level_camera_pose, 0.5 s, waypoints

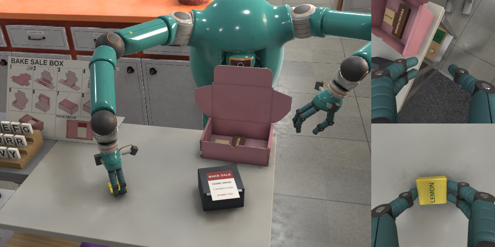R -254 823 903, 1 100 -1, 39 -1 -92, 46, tips 0 -33 145, 12 30 147, -12 30 146. L 349 705 1007, -40 91 11, 91 38 19, 52, tips 0 35 146, 12 -33 147, -12 -34 146. Base. Camera 1600, -3 55 83, 100 5 0
R436706476501600499539499408046t500500500i500500500m500500500 L587676502460591511591538519052t500500500i500500500m500500500 B500500500

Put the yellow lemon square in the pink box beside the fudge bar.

R440692477501600500537499407031t500507499i500495499m500495499
